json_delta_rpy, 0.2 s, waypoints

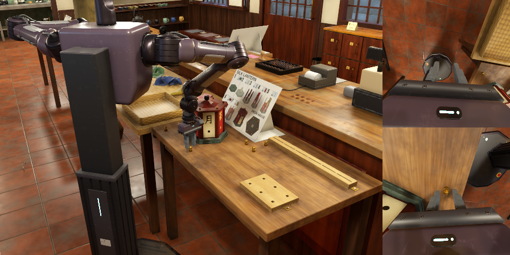R 343 -201 36, -1 0 -100, -86 51 1, 32. L 413 350 295, 0 -1 -100, 78 -63 0, 36. Base. Camera -1116 -697 826, 86 29 -41, 30 -95 -4

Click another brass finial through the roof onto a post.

{"right": {"position": {"x": -0.3, "y": -0.4, "z": -8.5}, "rotation": {"roll": 0.1, "pitch": -0.1, "yaw": 0.0}}, "left": {"position": {"x": -0.3, "y": -0.4, "z": 0.2}, "rotation": {"roll": 0.1, "pitch": 0.0, "yaw": 0.0}}, "base": {"forward": 0.1, "left": -0.1, "turn_left": 0.0}}
